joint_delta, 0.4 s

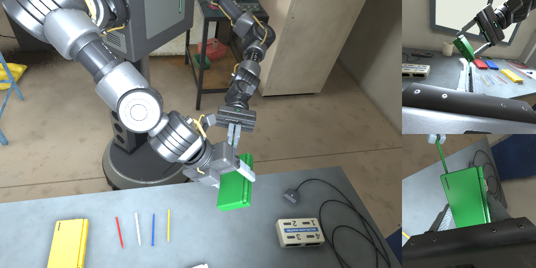R joints -45 138 10 89 4 24 -147, 663 -401 176, 52 43 -74, 68 31 67, 75. L joints 69 -4 -93 74 12 -11 -111, 594 -285 150, 42 -91 0, -91 -42 0, 4. Torso joints 684. Camera 771 -770 726, -33 59 -74, 82 57 8

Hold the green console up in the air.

R501500500501500499500490 L502448506410492536509496
